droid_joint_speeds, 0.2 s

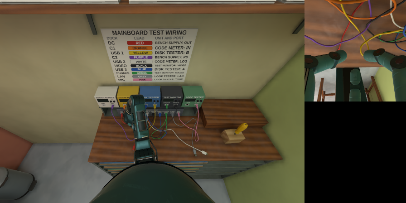R joints -11 24 97 27 -109 135, 465 97 124, -19 -19 -96, -33 -91 24, 33, tips 0 -25 152, 22 12 152, -21 12 152. Torso joints 774. Base. Head 0 50. Camera 105 0 814, 64 0 -77, 0 -100 0

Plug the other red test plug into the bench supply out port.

[0.14, 0.27, -1.18, 0.41, 0.18, 0.62, 0.77, 0.000, 0.000, 0.000, 0.000, 0.000, 0.000, 0.000, 0.000, 0.000, 0.000, 0.000, 0.000, 0.00, 0.00, 0.00]
